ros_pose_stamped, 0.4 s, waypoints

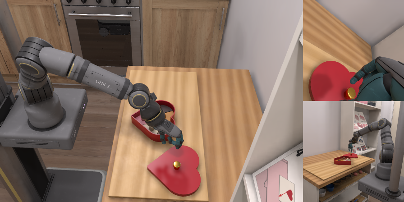R 554 -166 97, -1 1 -100, 93 -36 -1, 22, tips 13 15 105, 13 63 105, 5 36 62. Base. Camera 527 -765 860, -4 72 -69, 100 6 0
pose: {position: {x: 0.5544, y: -0.1661, z: 0.0968}, orientation: {x: -0.825, y: -0.566, z: 0.001, w: 0.004}}
gripper: {position: 0.0220}
thumb: {thumb_x: 0.0131, thumb_y: 0.0153, thumb_z: 0.1048}
index: {index_x: 0.0130, index_y: 0.0634, index_z: 0.1053}
middle: {middle_x: 0.0054, middle_y: 0.0364, middle_z: 0.0619}
base: {forward: 0.0000, left: 0.0000, turn_left: 0.000}

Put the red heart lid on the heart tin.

pose: {position: {x: 0.5790, y: -0.2120, z: 0.0702}, orientation: {x: -0.730, y: -0.684, z: 0.001, w: 0.000}}
gripper: {position: 0.0228}
thumb: {thumb_x: 0.0132, thumb_y: 0.0151, thumb_z: 0.1049}
index: {index_x: 0.0130, index_y: 0.0643, index_z: 0.1053}
middle: {middle_x: 0.0054, middle_y: 0.0371, middle_z: 0.0615}
base: {forward: -0.0001, left: 0.0000, turn_left: 0.000}
